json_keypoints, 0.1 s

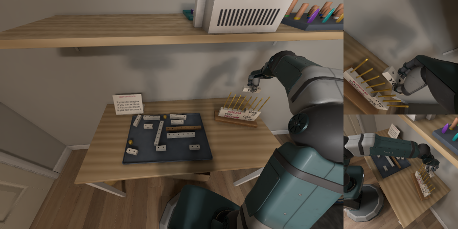R 707 27 1043, 10 -19 -98, 96 29 4, 20, tips 14 29 125, 23 63 126, 7 63 125. Base. Head 26 49. Camera 11 207 1437, 60 28 -75, 43 -90 0
{"arm": {"points": [695.2, 49.4, 1160.0, 687.8, 21.0, 1042.0, 725.6, 32.5, 1043.5], "thumb": [13.9, 28.7, 124.7], "index": [23.3, 63.2, 125.8], "middle": [6.6, 63.2, 124.9]}, "base": [0.0, 0.0, 0.000], "head": [0.445, 0.848]}

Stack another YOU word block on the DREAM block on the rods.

{"arm": {"points": [696.3, 48.2, 1158.0, 694.1, 26.2, 1039.4, 718.0, 32.5, 1040.4], "thumb": [15.7, 39.6, 121.3], "index": [22.2, 56.2, 123.8], "middle": [6.1, 58.2, 123.4]}, "base": [0.1, 0.0, 0.000]}
